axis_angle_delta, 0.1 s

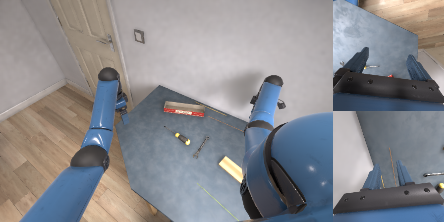R 423 -731 162, 0 0 -100, -54 84 0, 40. L 652 -47 254, 0 0 -100, 98 17 0, 94. Base. Head -25 48. Camera 102 -34 841, 61 -28 -74, -42 -91 0

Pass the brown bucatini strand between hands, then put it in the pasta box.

right position: 0.0 0.0 -2.2; rotation: -0.24 0.59 -0.77 0.1
left position: 0.0 0.0 -2.2
base: 0.0 0.0 0.0
